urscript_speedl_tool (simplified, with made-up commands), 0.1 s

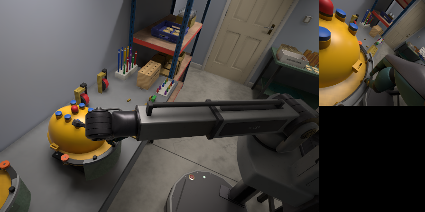R -76 576 426, -2 100 -3, 34 3 94, 0, tips 15 41 122, 15 67 123, 6 37 87, -8 31 78, -18 33 70. Base. Camera 782, 12 65 75, 98 -18 0

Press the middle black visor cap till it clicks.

speedl(in_tool([0.006, 0.005, 0.002, 0.00, -0.01, 0.13]), a=5)
rq_move(255)
set_thumb([-0.003, -0.007, 0.013])
set_index([0.000, 0.017, 0.001])
set_middle([0.000, 0.003, 0.025])
set_ring([-0.010, 0.005, 0.024])
set_little([-0.004, 0.003, 0.014])
set_base([0.000, 0.000, 0.00])
